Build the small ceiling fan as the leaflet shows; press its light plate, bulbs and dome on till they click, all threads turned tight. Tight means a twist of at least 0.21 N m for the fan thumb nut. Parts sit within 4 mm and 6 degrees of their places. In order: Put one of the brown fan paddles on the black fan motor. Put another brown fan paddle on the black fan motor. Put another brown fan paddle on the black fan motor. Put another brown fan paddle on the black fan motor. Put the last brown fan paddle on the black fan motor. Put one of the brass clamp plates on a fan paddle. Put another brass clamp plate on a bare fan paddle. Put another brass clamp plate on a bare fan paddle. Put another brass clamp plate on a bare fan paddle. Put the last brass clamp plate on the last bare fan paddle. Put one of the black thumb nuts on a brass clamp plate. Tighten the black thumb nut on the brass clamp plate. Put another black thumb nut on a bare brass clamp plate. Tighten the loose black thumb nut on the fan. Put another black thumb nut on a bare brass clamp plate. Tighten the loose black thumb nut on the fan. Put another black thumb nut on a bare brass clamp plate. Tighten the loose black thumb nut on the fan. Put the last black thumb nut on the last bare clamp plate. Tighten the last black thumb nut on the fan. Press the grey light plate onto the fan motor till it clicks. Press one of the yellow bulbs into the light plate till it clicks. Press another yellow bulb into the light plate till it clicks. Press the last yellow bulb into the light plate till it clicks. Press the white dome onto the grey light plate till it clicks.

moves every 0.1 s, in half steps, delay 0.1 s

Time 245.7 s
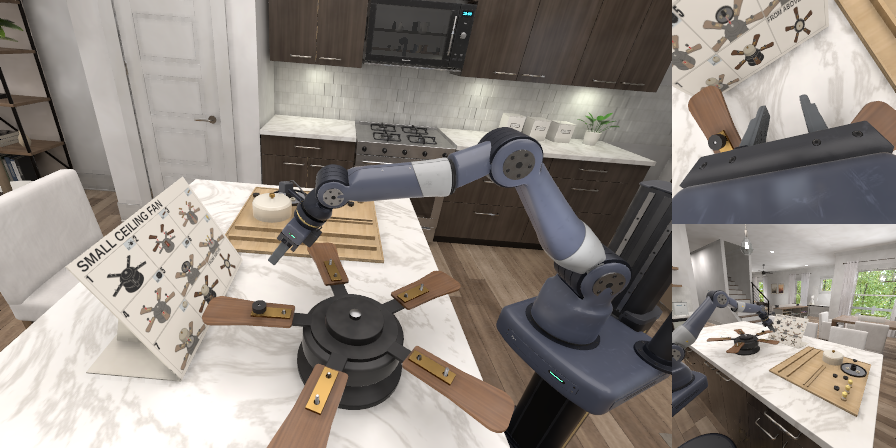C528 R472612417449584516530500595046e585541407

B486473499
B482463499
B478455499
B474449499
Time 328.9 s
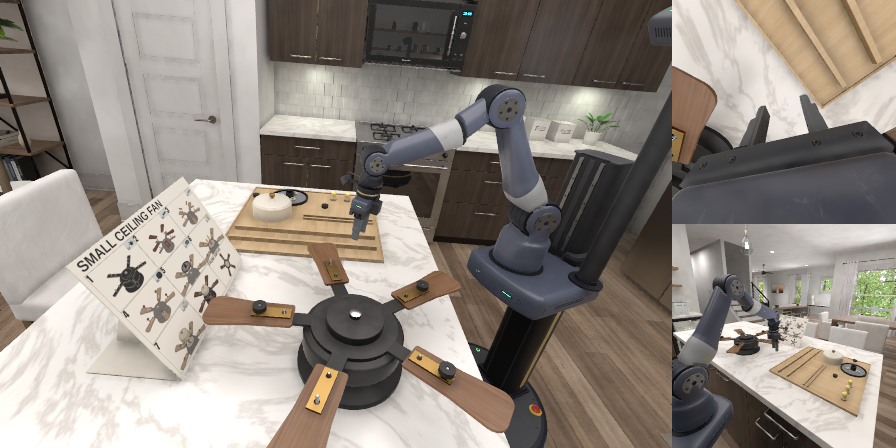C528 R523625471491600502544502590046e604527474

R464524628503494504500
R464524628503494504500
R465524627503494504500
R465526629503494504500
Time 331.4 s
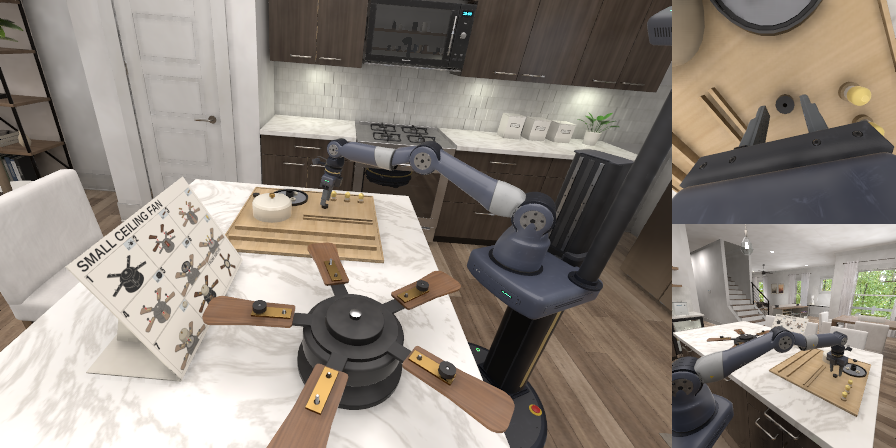C528 R499645567483598504529501596046e581577521

hold
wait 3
R503502499500494500500
R503508499500490500500
R503512499500492500500
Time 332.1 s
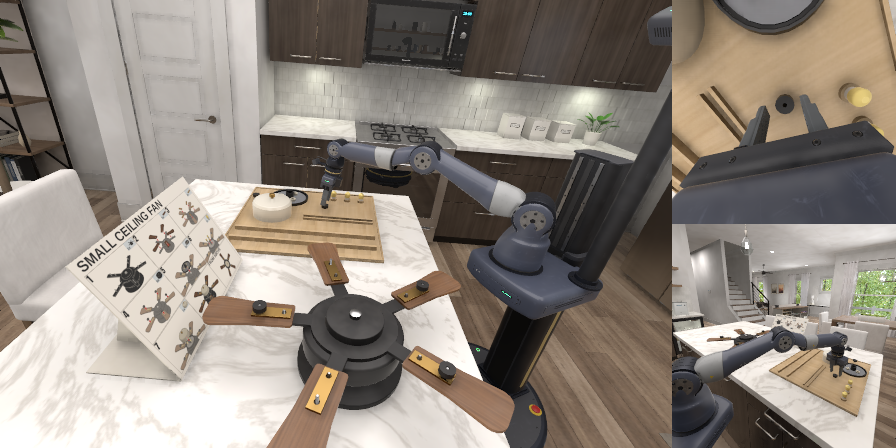C528 R499645567483598504526501597046e581577521

R503510499502494501500
R503510499
R503510499
R503508499
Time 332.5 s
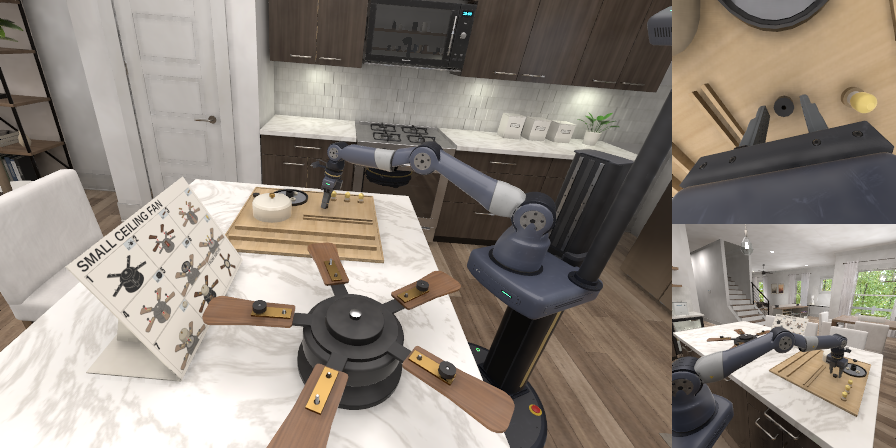C528 R499648567483598504523500597046e581577521

R503504499
R503502499
hold
R501498498500500500473
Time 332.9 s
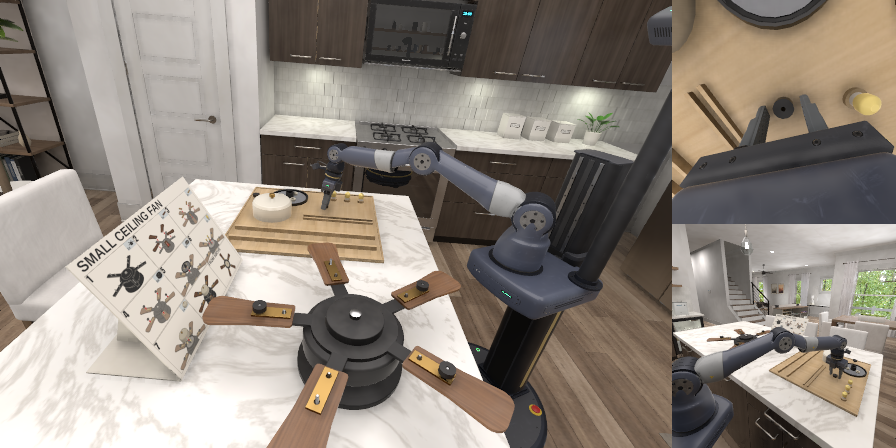C528 R499649567483598504523500597046e581578522

hold
hold
R503498499
hold
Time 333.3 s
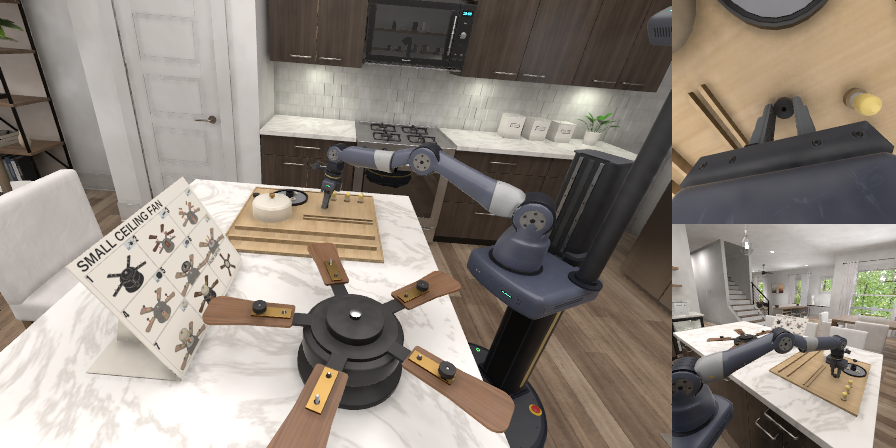C528 R499649567483598504523500597027e581578522

hold
hold
R503498499500500500490
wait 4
R503468499
R503438495501498498500
R504426468502484496500
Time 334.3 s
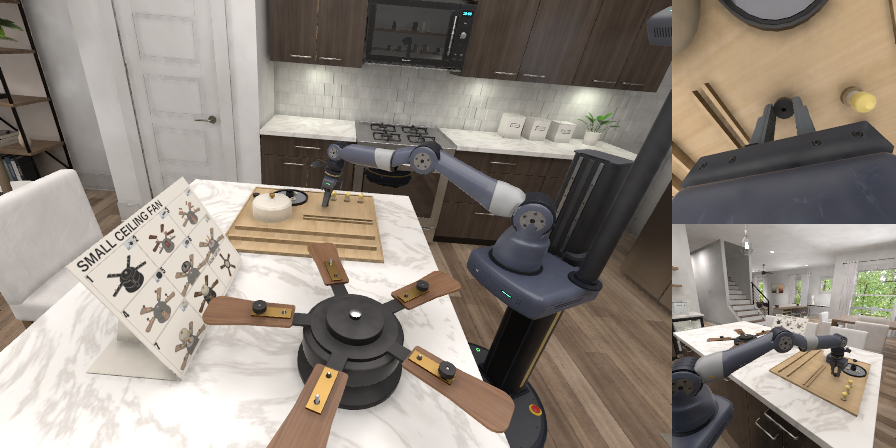C528 R499645567483598504523500597027e581577521

R506436435503468495500
R507446404504452493500
R512456383504440493500
R512464370504434493500
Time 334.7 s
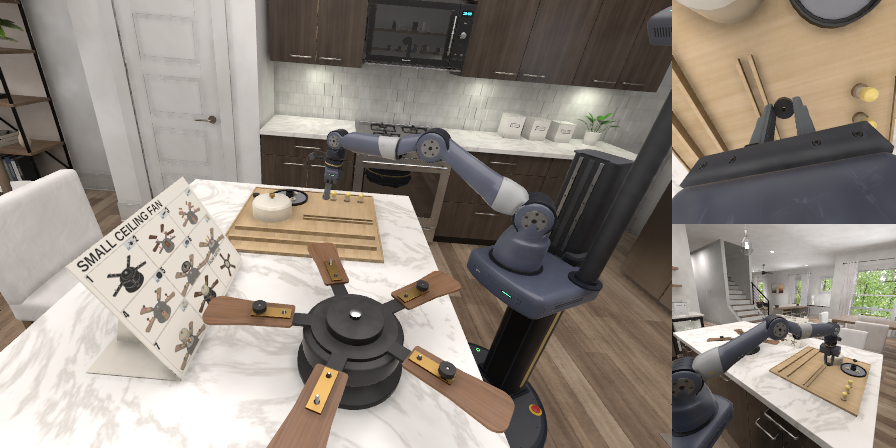C528 R499633551486599502495497600027e583565515

R512468370502434492500
R512472370502434492500
R512470370502434492500
R511470372499434493500
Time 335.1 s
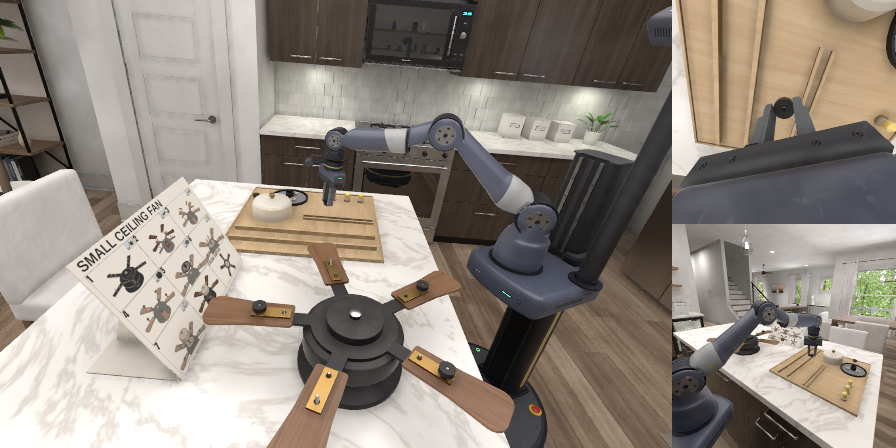C528 R501626523492600499447496585027e585551500

R511470369498432495500
R511472372497432494500
R510468371497432494500
R510470371496432495500
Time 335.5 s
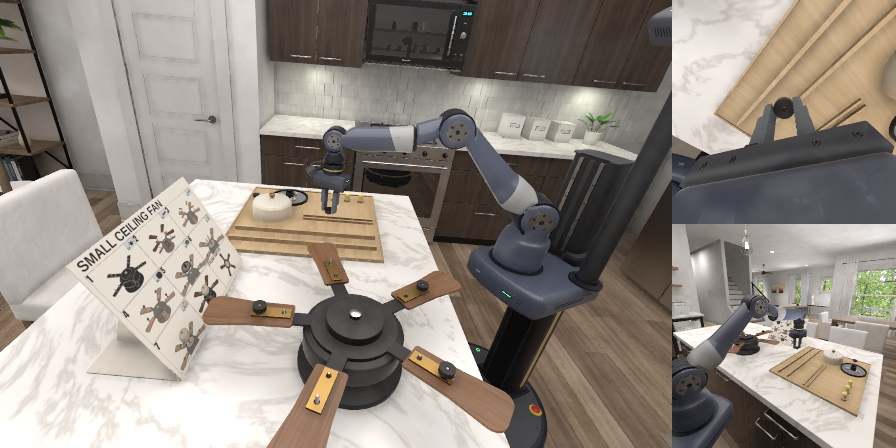C528 R502620494498600496412500548027e586545487

R511470369495432497500
R511472372493434496500
R511474372493432496500
R511476372492432498500
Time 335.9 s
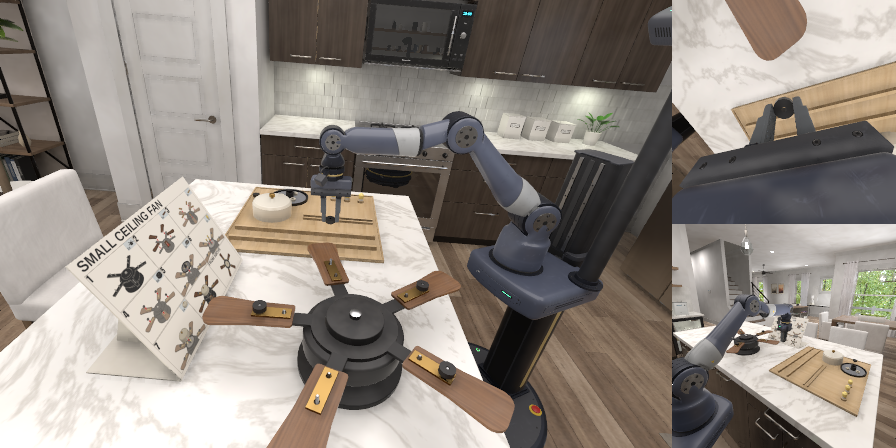C528 R503614466504600493400504499027e586545475

R510476371489434499500
R510478382489440499500
R508482395491446500500
R507486421493458501500
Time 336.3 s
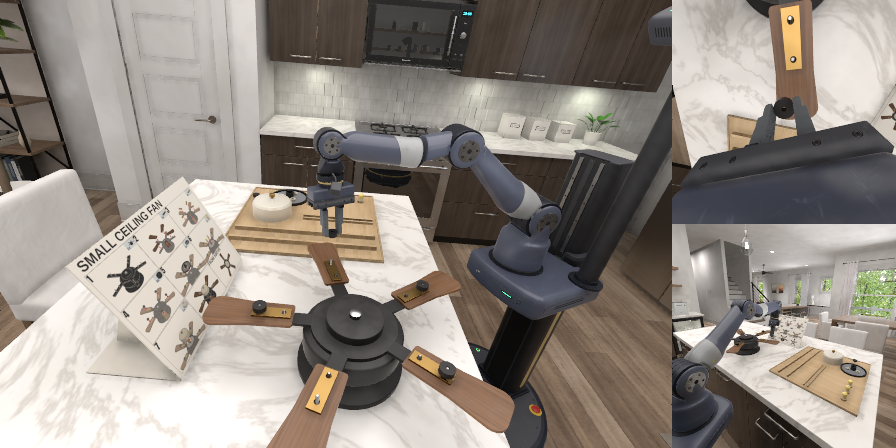C528 R504609439509599490412503452027e583551463

R505492446494470499500
R505494466496482500500
R504496477496488500500
R503494486497492501500
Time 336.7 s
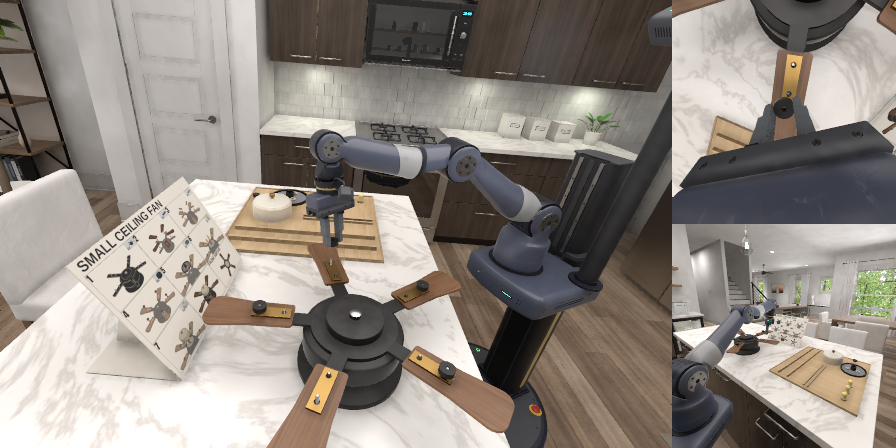C528 R505608427512599489424501435027e580558456

R502496492498496499500
R502498496500498500500
hold
hold
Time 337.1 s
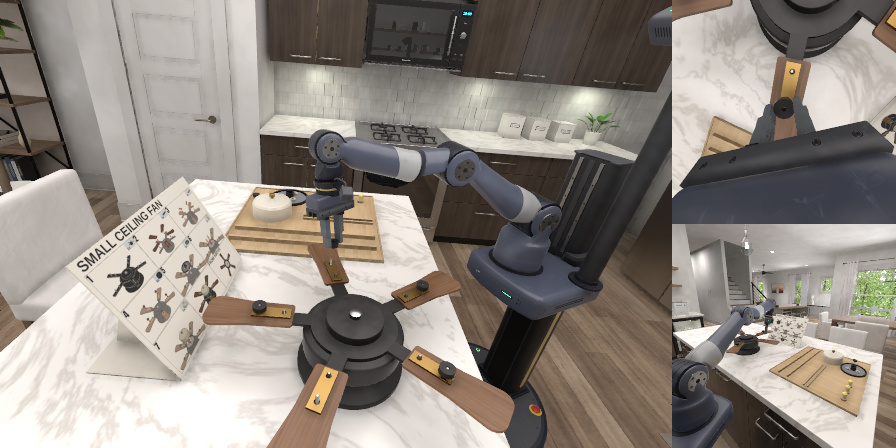C528 R505608425512599488426501432027e579561455

hold
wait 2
R502500505
hold
hold
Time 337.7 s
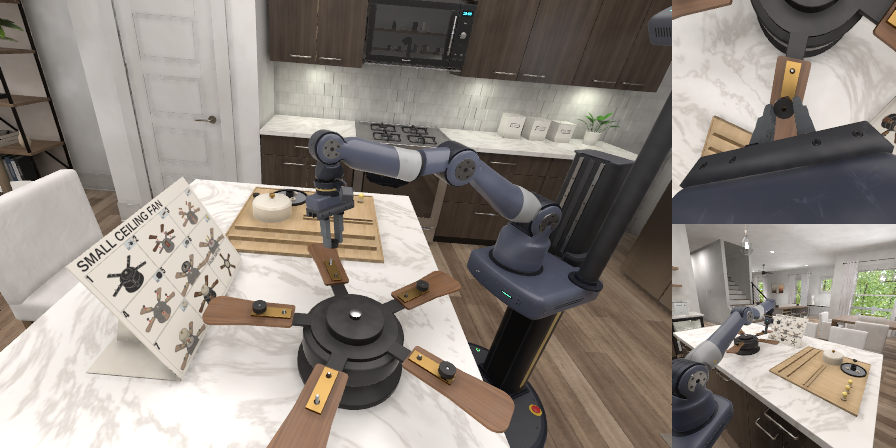C528 R505608426512599488426501432027e579560455

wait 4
R501512503
R500528504
R498534504499500502500
R499532502
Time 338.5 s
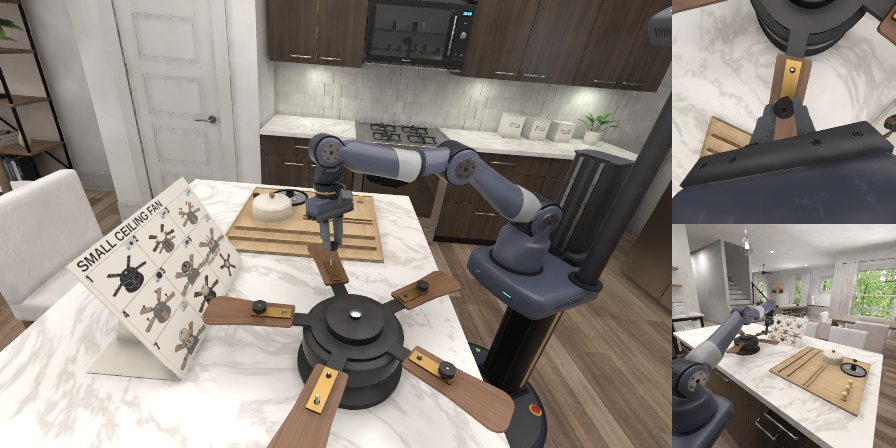C528 R505611426512599488426501432027e579560455

R502524501
R502516501
R502508501
R502506501
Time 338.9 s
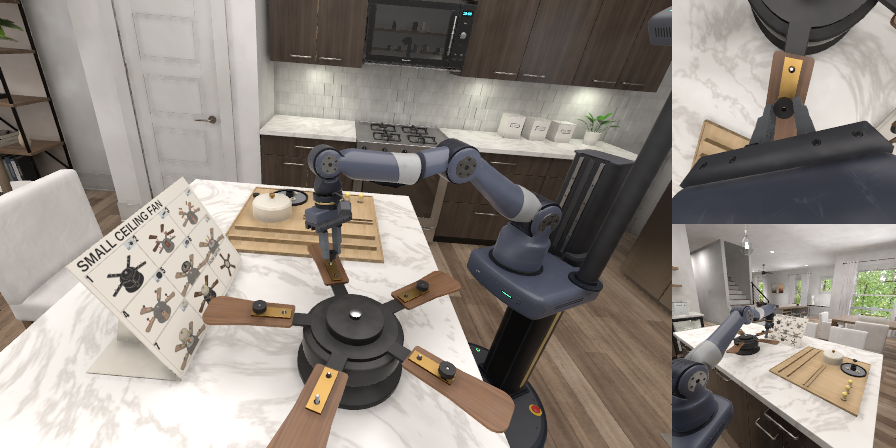C528 R504617426511599488426500432027e580559455

R502504501
hold
R504500502
hold
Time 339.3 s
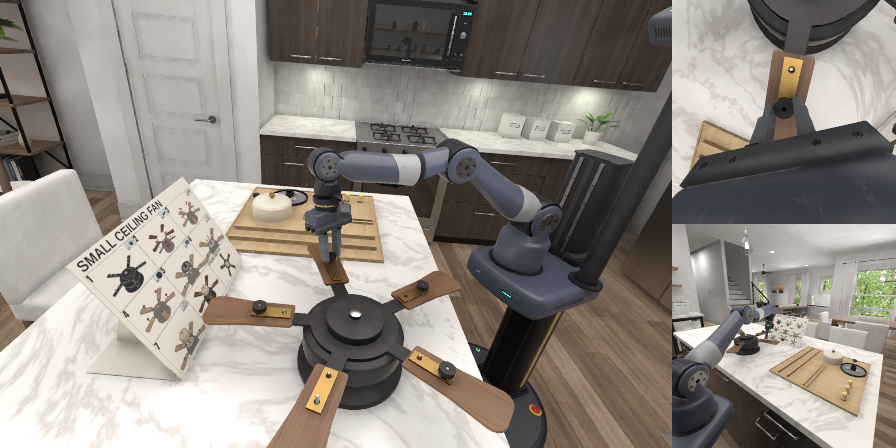C528 R504618426511599488426500432027e580559455

hold
hold
hold
R502504501
R502510501
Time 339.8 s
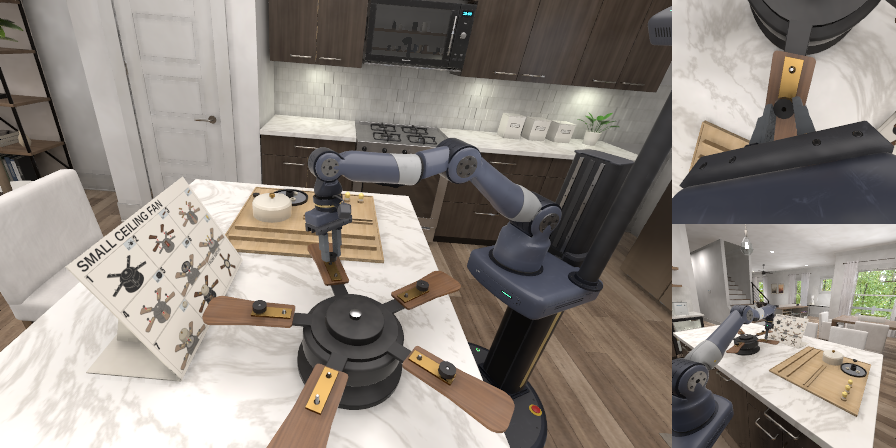C528 R504618426511599488426500432027e580559455

R504510502
R504506502500506500500
R504502502500530500500
R504502502500560500500
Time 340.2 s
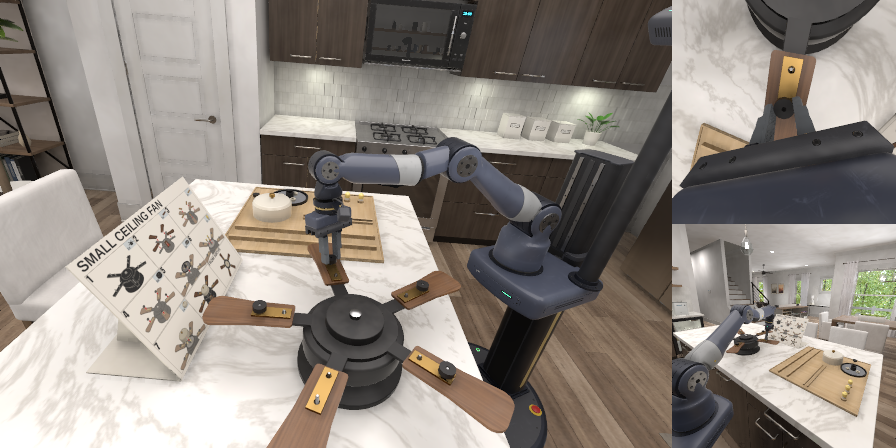C528 R504620426511599487423500436027e580558456

R504502502501586498500
R504502502501602498500
R504502502501610498500
R504502502501612498500
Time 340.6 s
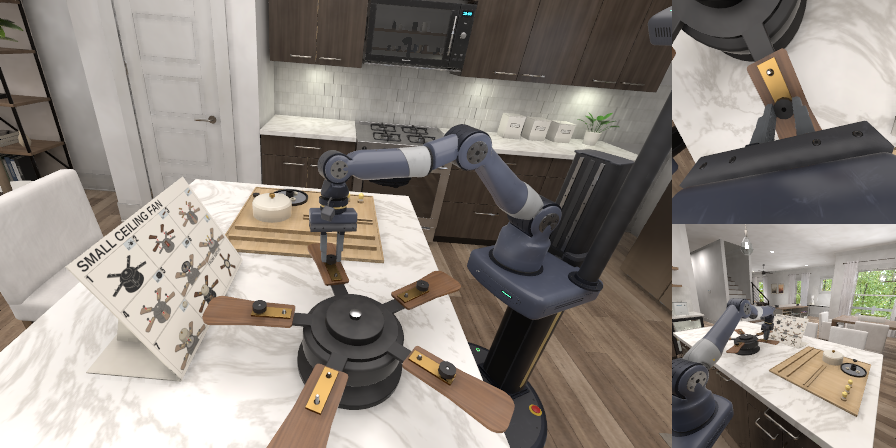C528 R504620426500599483400500496026e585550457

R504502502501612498500
R504502502501612498500
R504502502499610497500
R504502502499612497500
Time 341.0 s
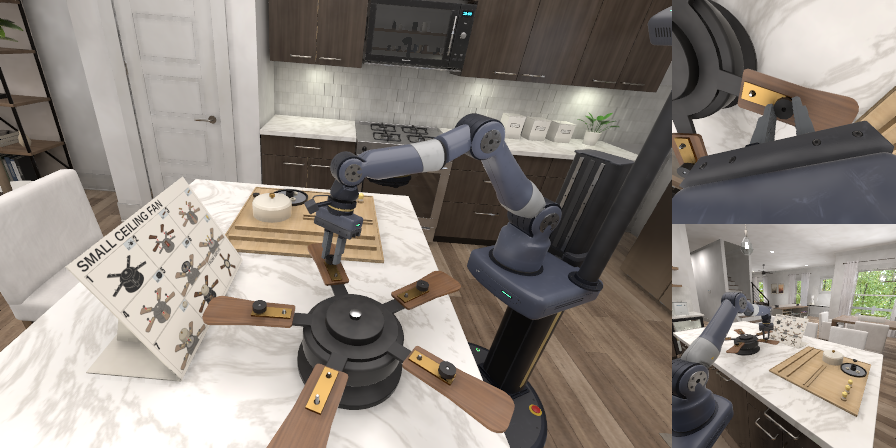C528 R504620426487598488430500571026e590543457

R504502502502612496500
R505502503499612497500
R505502503499612497500
R505502503499610497500
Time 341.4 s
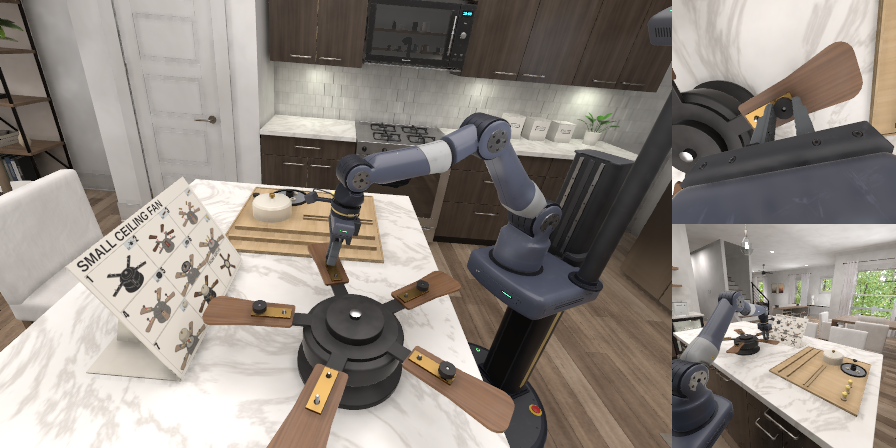C528 R504620426483599500505501600026e592542454

R504502502501612498500
R504502502501612498500
R504502502500612500500
R504500502500612500500
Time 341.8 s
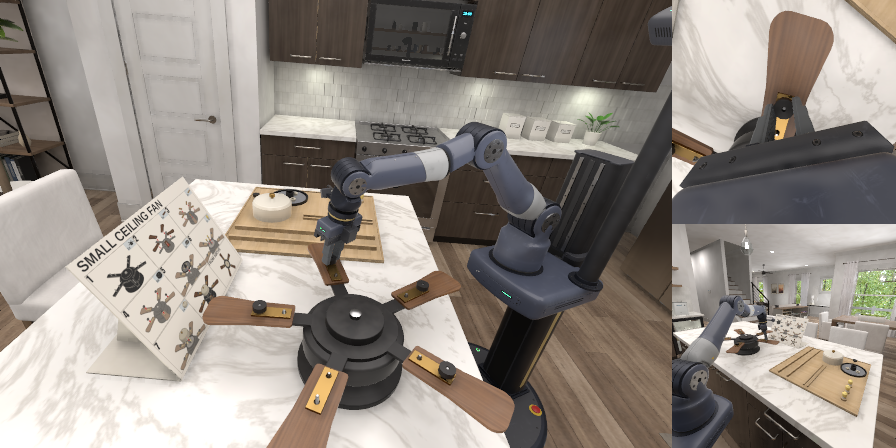C528 R504620426489599512576501564026e589547450

R504500502500612500500
R504500502500610500500
R502498501500610500500
R502498501500608500500
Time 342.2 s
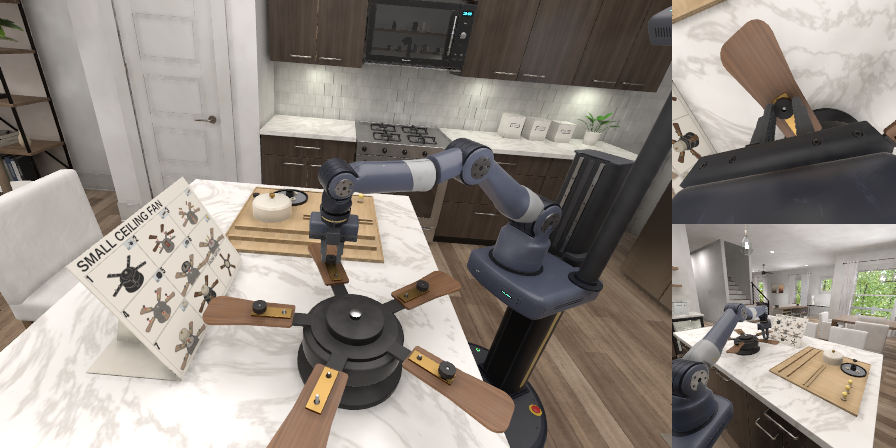C528 R504620427501599516599501487026e584556448

R502498501500594500500
R502496501500578500500
R502496501500544500500
hold
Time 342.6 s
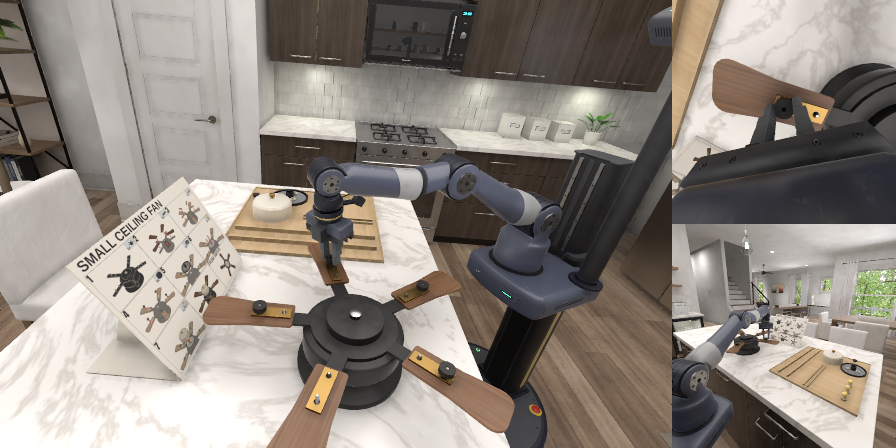C528 R505620427511599512572500430026e578567448

hold
R502496501498472499511
R502498501497438501500
R502498501496412503500
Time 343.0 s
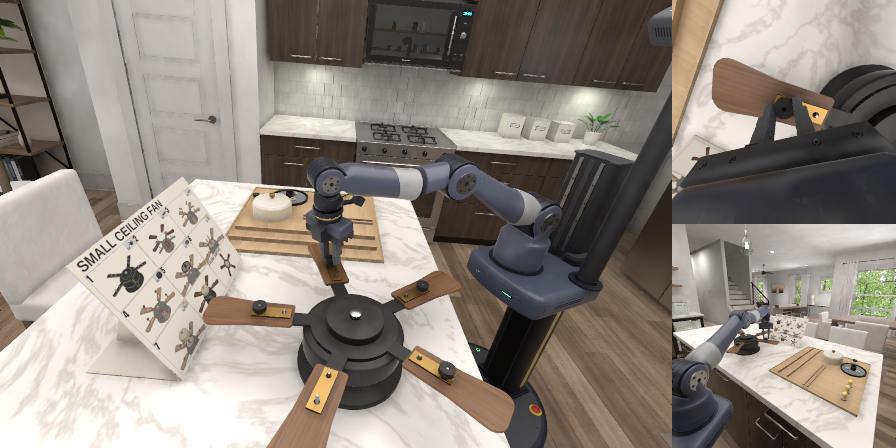C528 R504620426510599513580500440031e578567448

R504498502496398503500
R502498501496392500500
R502498501496390500500
R501500503496390500500
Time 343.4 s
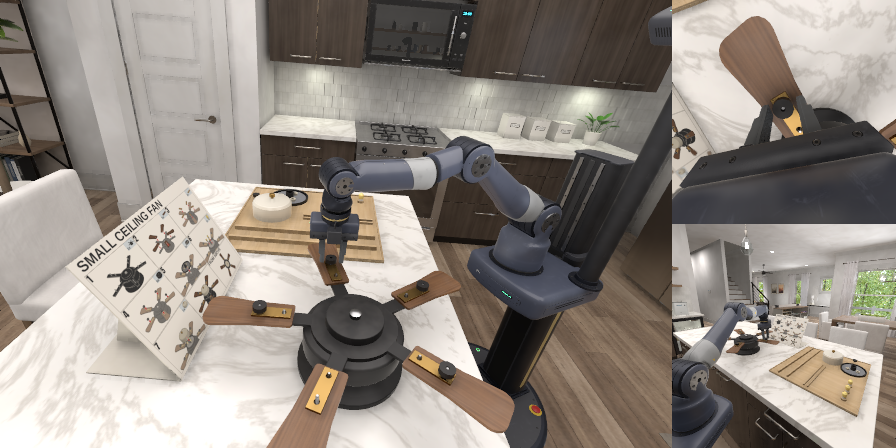C528 R504620426498599513599500512037e584555449

R502498501496390498500
R502498501496390498500
R502498501496390498500
R502498501497390496500
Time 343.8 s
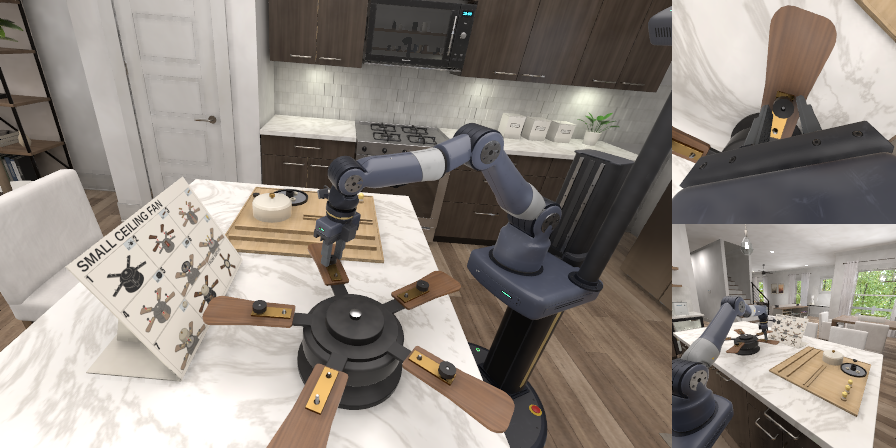C528 R504620426491599506559501581037e588548451

R502500501499390497500
R502498501499390497500
R502498501499390497500
R502500501499390497500
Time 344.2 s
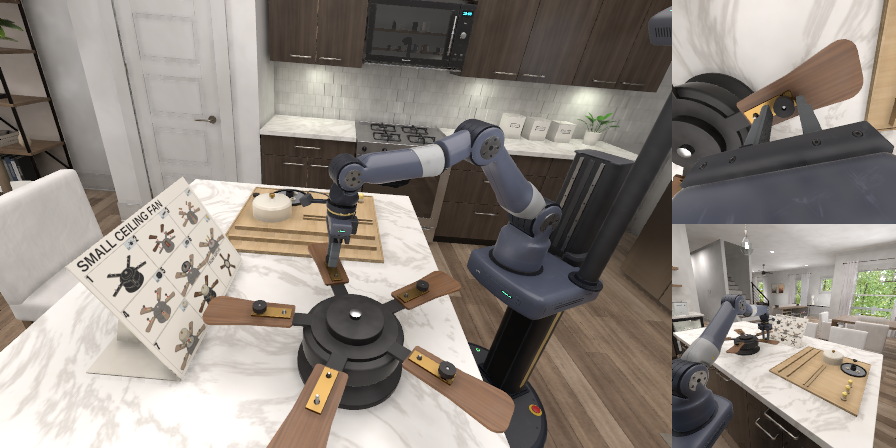C528 R504620426491600498481500598037e589546454

R502500501501388498500
R501498503503390499500
R502498501503390499500
R504500502503392499500
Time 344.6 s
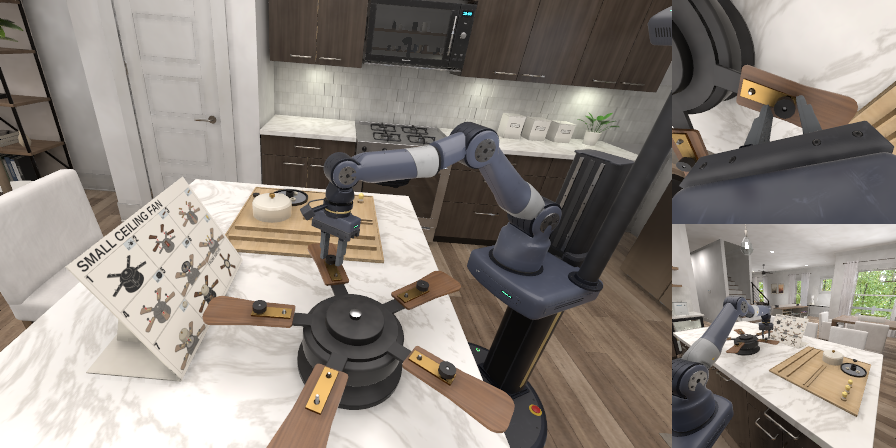C528 R504620426497600494415500553037e587548455

R504498502503390499500
R501498503503390499500
R501500503502390501500
R502498501501390503500
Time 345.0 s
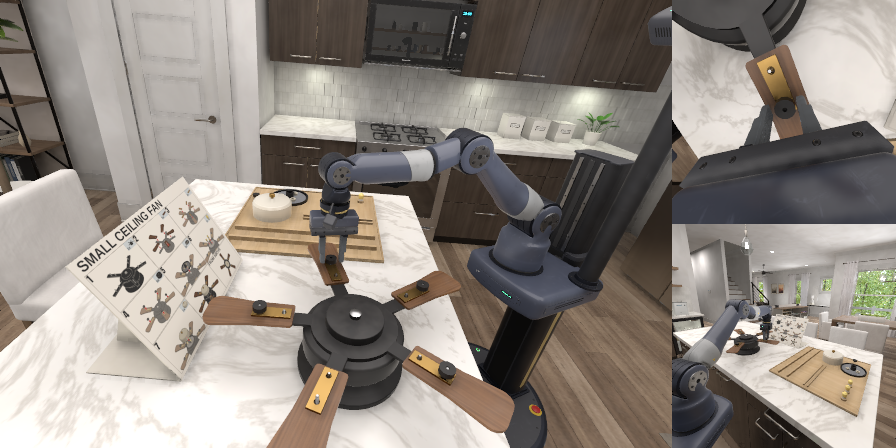C528 R504620426502600496404500473037e585552454

R502498501503390504500
R502500501503390504500
R502500501501392503500
R501498503501406503500
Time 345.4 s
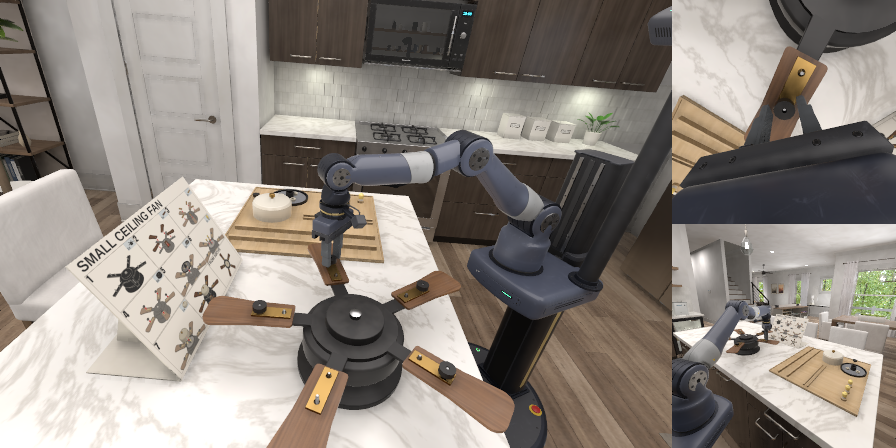C528 R505620426501600499454500411037e584553453

R502498501498430504481
R502498501499488502500
R504498502500546500500
R502498501500586500500
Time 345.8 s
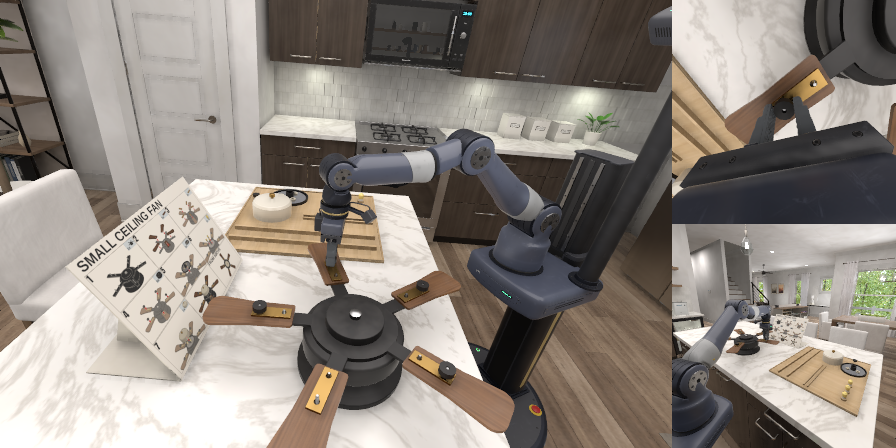C528 R505620426500600500482500402028e585552453

R502498501500608500500
R501498503503614499500
R503498504503614499500
R503498504501614498500
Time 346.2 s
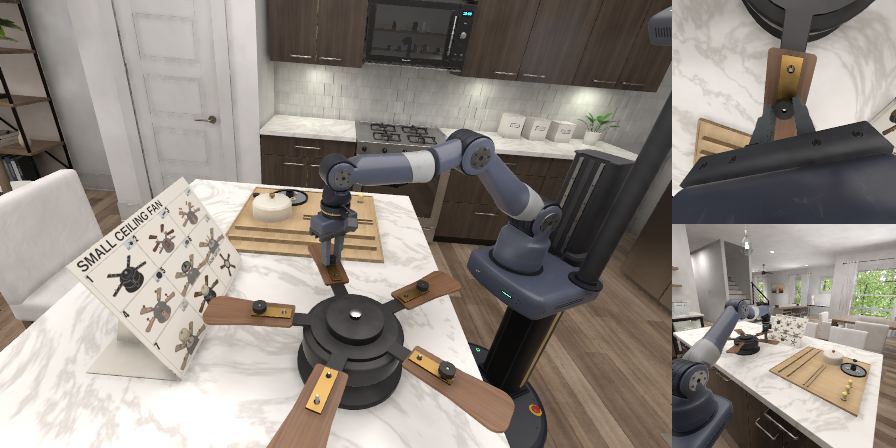C528 R504620426500600500418500443027e585552453

R503498504501614498500
R503498504501614498500
R504498505501614498500
R504498505501614498500
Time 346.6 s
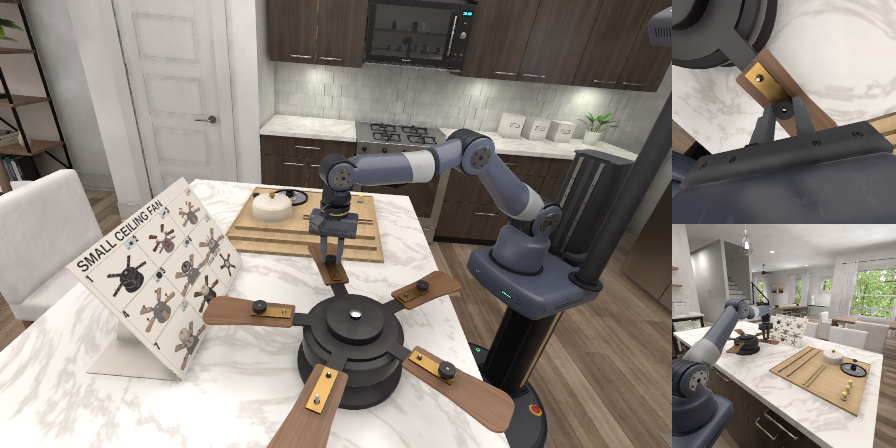C528 R504620426499600499403500525027e585552453

R505498503501616498500
R505498503501616498500
R505498503501614498500
R505498503501614498500
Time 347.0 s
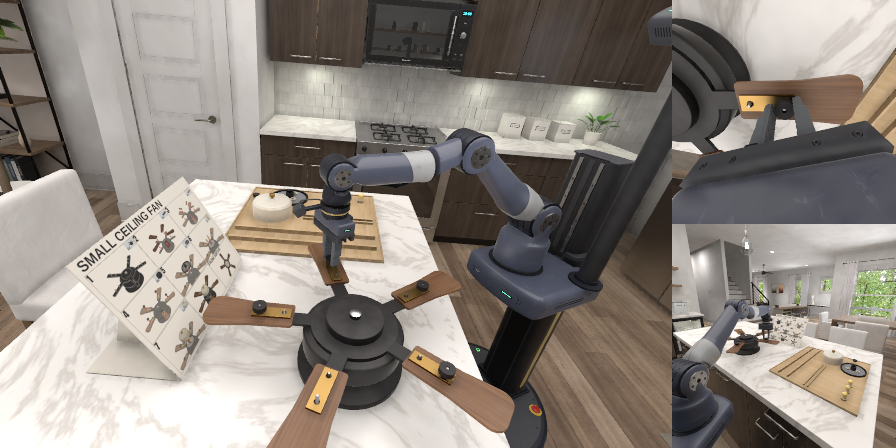C528 R504620426499600500456500590027e585551453

R505500503499614497500
R506500501499614497500
R506500501499614497500
R506500501501614498500
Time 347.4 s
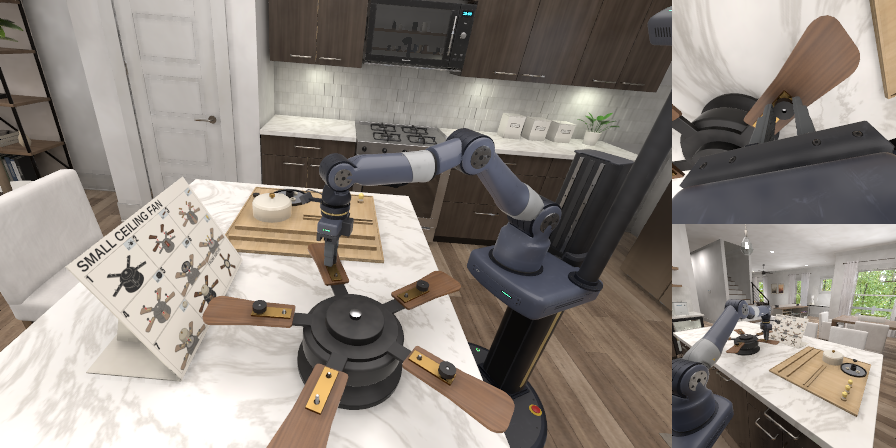C528 R504620426499600500539501592027e585552453

R506500501501614498500
R506500501499614497500
R504500500499614497500
R504500500501614498500
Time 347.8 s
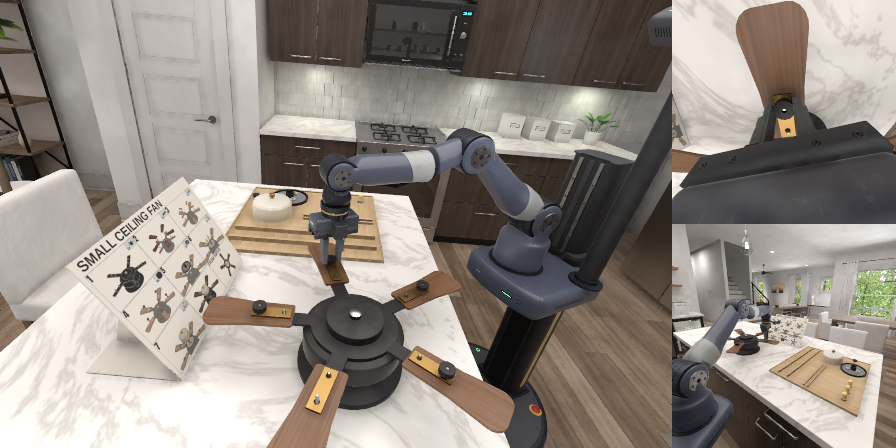C528 R504621427499600500595501531027e585551453

R504500500501614498500
R504500500501616498500
R503500499501612498500
R503500499498598499500
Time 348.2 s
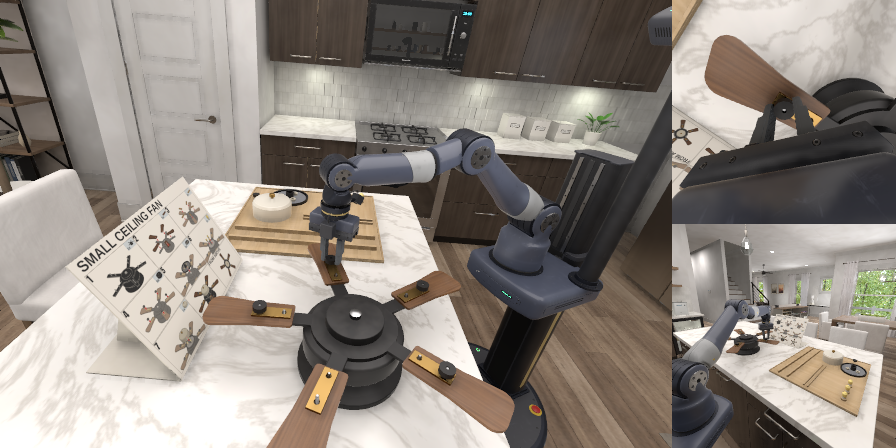C528 R504621426500600500586500449027e585552453

R503500499500576500500
R503500499500544500500
R503500499498516499500
hold
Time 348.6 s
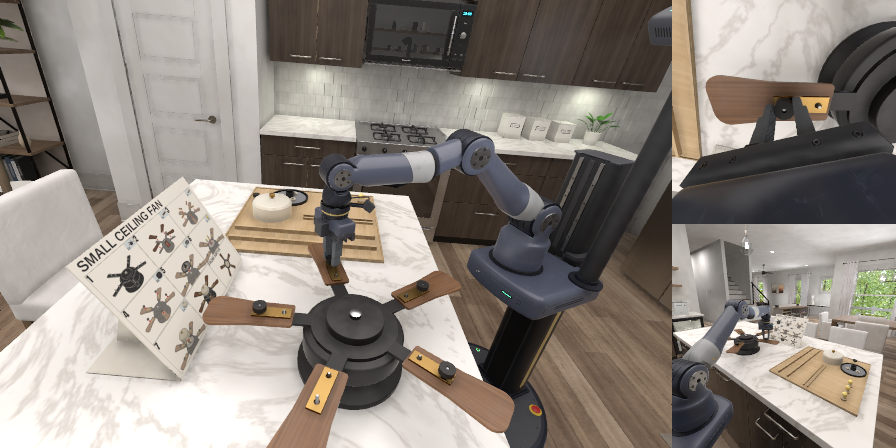C528 R504621426500600500553500416027e585552453

hold
R502498501500470500510
R502498501498436499500
R502498501497408501500
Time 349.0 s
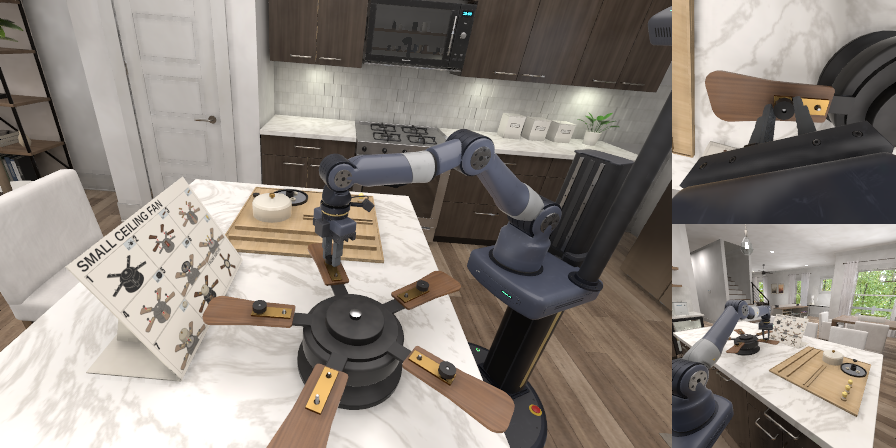C528 R504621426500600500566500424033e585552453

R502500501497394501500
R502498501499388502500
R502498501500386500500
R501498503500386500500
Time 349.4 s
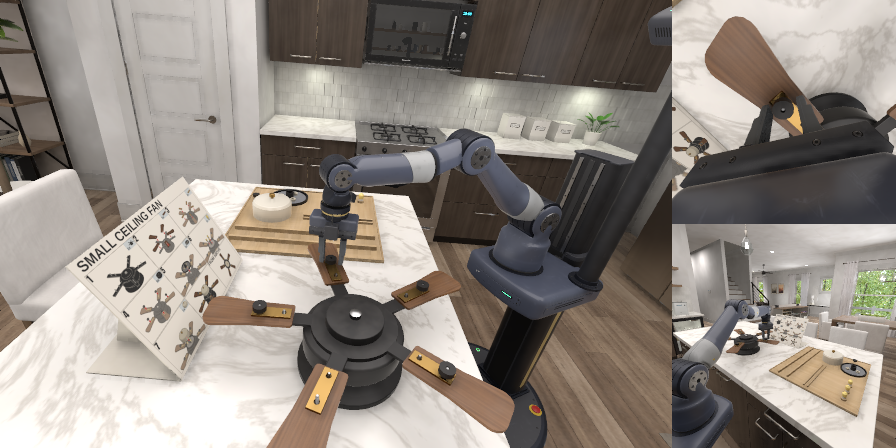C528 R505621426500600500600500494037e585552453

R501498503498386499500
R502498501497386501500
R502498501499386502500
R504498502500386500500
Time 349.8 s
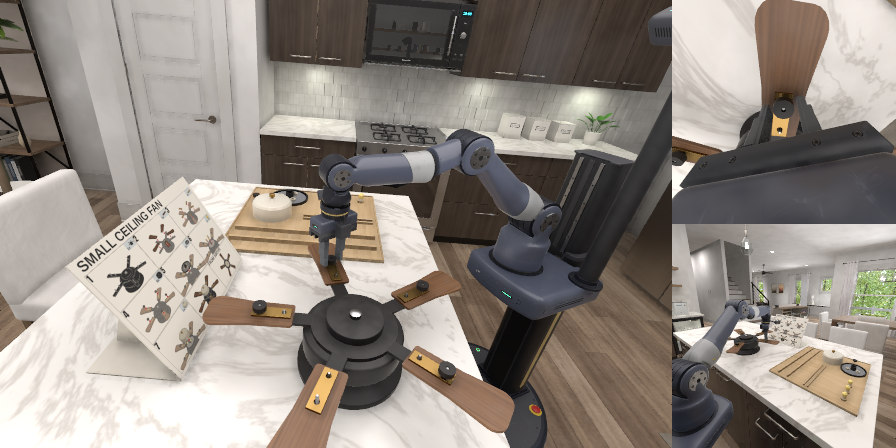C528 R504621426500600499570500571037e585552453

R502498501500386500500
R502498501498384499500
R502498501497384501500
R501500503499386502500
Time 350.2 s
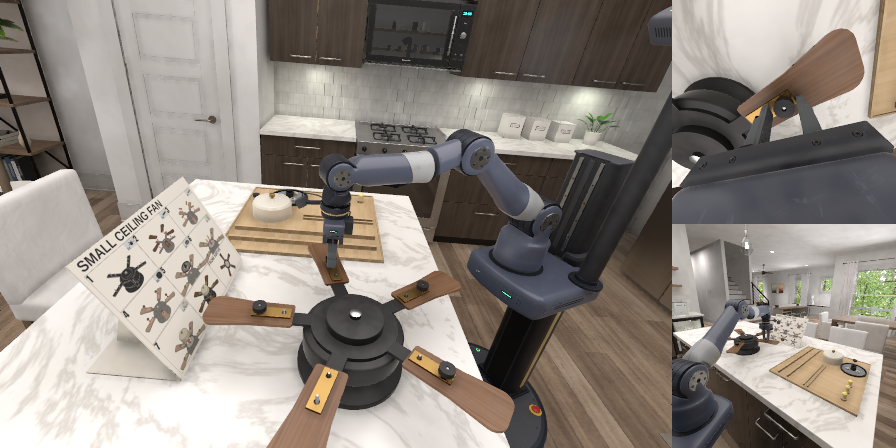C528 R505621426500600500492500600037e585552453

R501498503499386502500
R502498501500384500500
R502498501500384500500
R502500501500386500500
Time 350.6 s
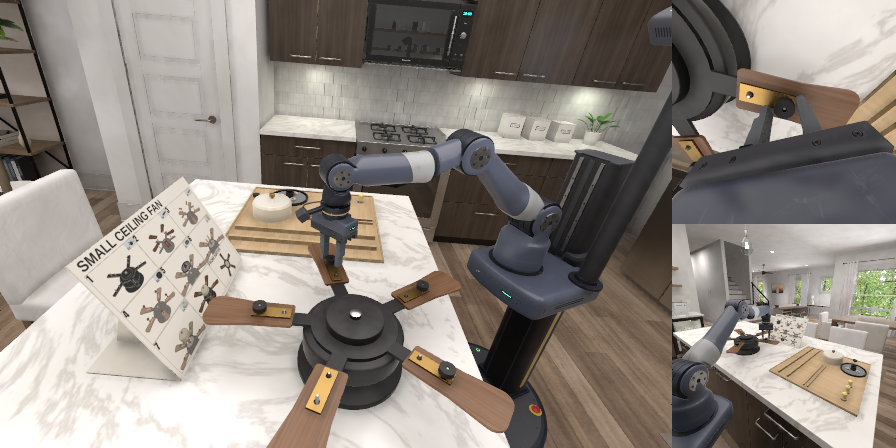C528 R504621426500600500420500559037e585552453

R504498502499386502500
R504498502499384502500
R501498503500386500500
R501500503500386500500
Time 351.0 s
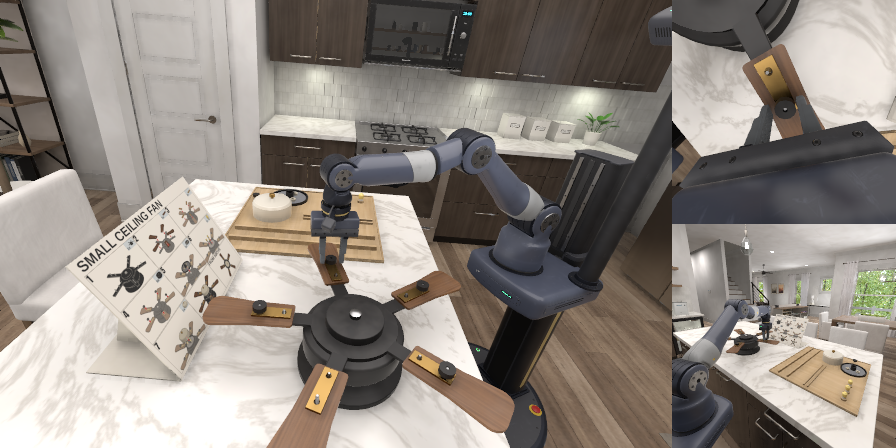C528 R505621426500600500402500478037e585551453

R502498501498386499500
R502496501497384501500
R502498501499388502500
R502500501500402500500
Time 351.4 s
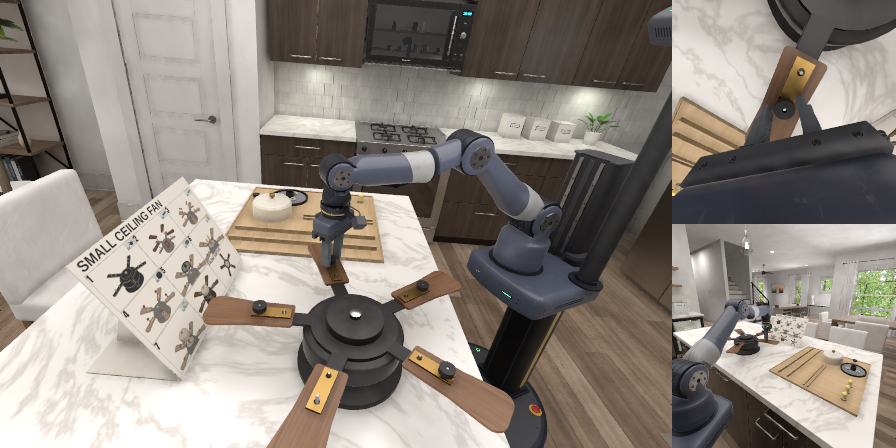C528 R505621426500600499452500412037e585552453

R502498501500428500481
R501498503500486500500
R502498501500546500500
R502500501500586500500
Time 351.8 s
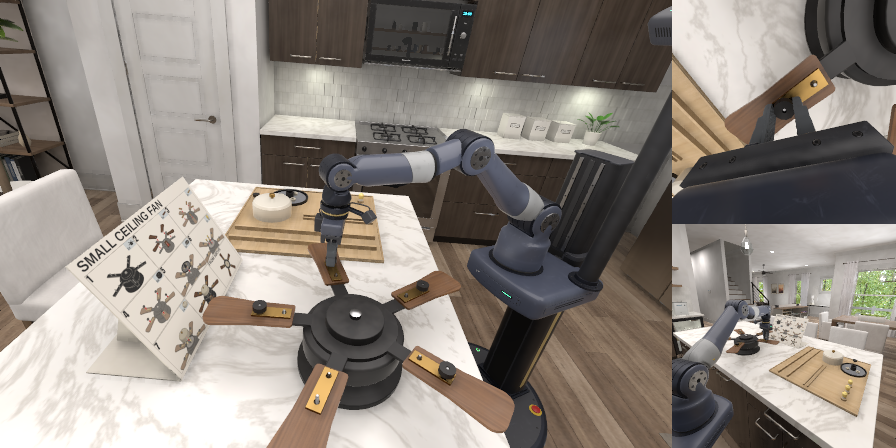C528 R505621426500600500482500402026e585552453

R502500501500606500500
R501500503500612500500
R503500504500614500490
R503500504503614499500
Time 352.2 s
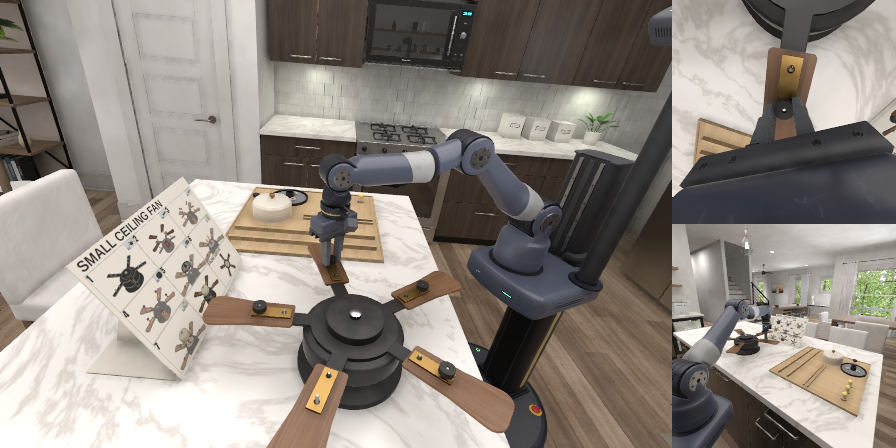C528 R504621426500600499418500443026e585552453

R503500504503616499500
R503500504501614498500
R503500504501614498500
R504500505501616498500
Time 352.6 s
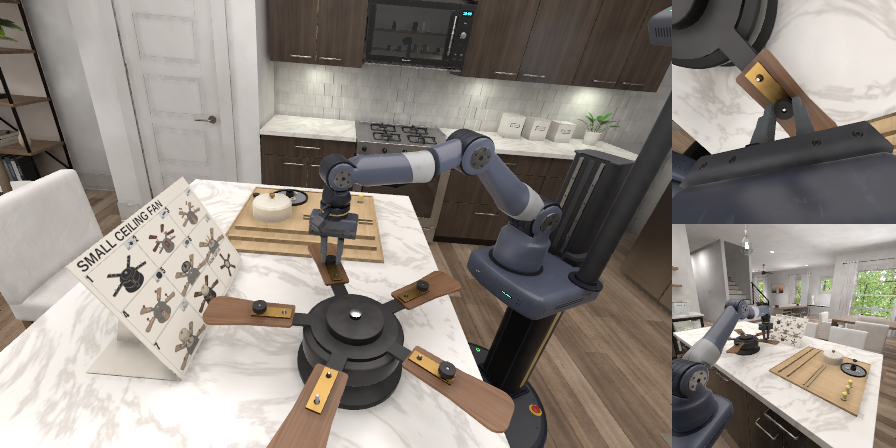C528 R504621426499600499403500525026e585552453

R505500503501616498500
R505500503501614498500
R505500503501612498500
R505500503501614498500
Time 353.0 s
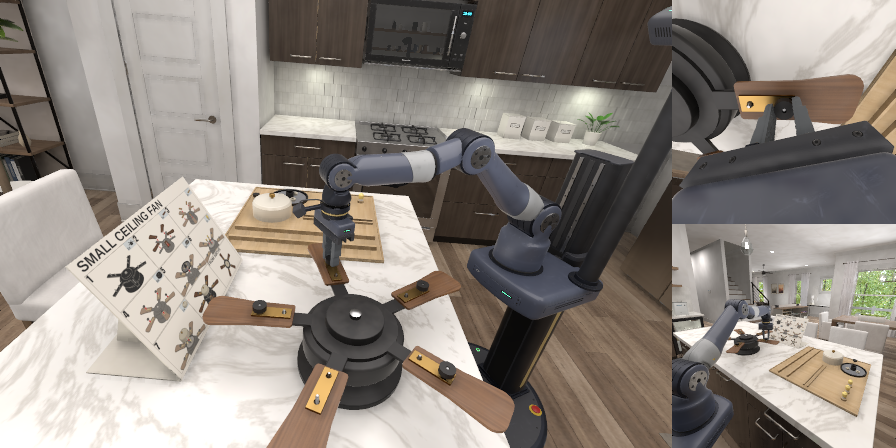C528 R504621426499600499456500590026e585552453

R505500503502616496500
R506500501500614496500
R506500501501612498500
R506500501501612498500
